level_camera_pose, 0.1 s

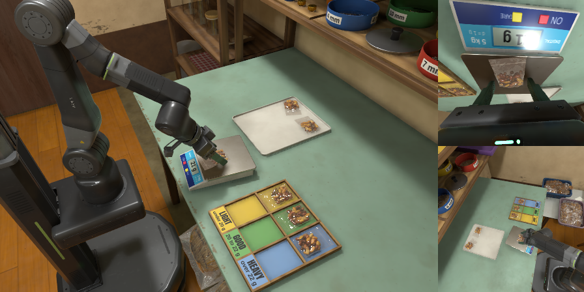R -41 721 736, 51 83 24, -43 0 90, 70. Base. Camera 781, -3 68 73, 100 5 0
R490680434551583524457500590070 B500500500

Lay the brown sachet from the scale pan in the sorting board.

R490680434551583524457500590054
